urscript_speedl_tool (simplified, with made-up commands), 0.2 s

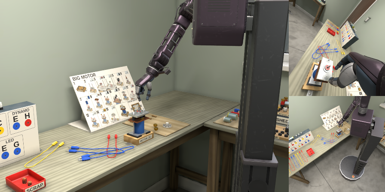R -4 405 1448, 0 100 0, -89 0 -46, 15, tips 13 20 105, 13 59 106, 6 36 62, -9 34 55, -18 33 50. Base. Camera 599, 0 26 97, 100 0 0

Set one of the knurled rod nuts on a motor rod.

speedl(in_tool([-0.019, -0.034, 0.011, 0.01, 0.00, 1.23]), a=5)
rq_move(209)
set_thumb([0.000, 0.000, 0.000])
set_index([0.000, 0.000, 0.000])
set_middle([0.000, 0.000, 0.000])
set_ring([0.000, 0.000, 0.000])
set_little([0.000, 0.000, 0.000])
set_base([0.000, 0.000, 0.00])
